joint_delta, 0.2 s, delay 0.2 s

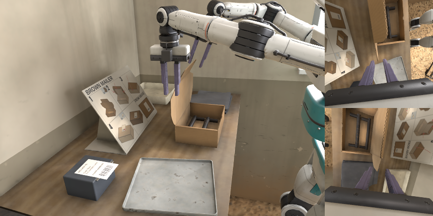R joints 120 36 -107 81 -79 80 -48, 597 -210 279, 34 3 -94, 94 3 34, 46. L joints 109 14 -99 46 -73 98 -56, 601 146 251, 1 -4 -100, -100 -3 0, 30. Torso joints 384. Base. Camera 328 921 537, 34 -85 -39, -93 -36 -5

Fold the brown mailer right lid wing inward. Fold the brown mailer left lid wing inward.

R419362506167596653311488 L500499500498500500499500 B500500500
